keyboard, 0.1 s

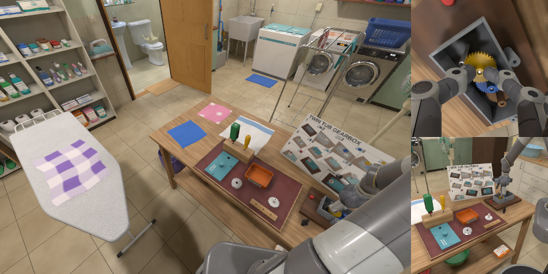R 620 800 311, -1 100 0, 97 1 24, 9, tips 0 -17 176, 30 118 162, 0 15 177, -30 114 166. Base. Camera 1680, 0 71 70, 100 0 0

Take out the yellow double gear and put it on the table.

> r11 x9 index 0 -2 2 ring 0 -2 0
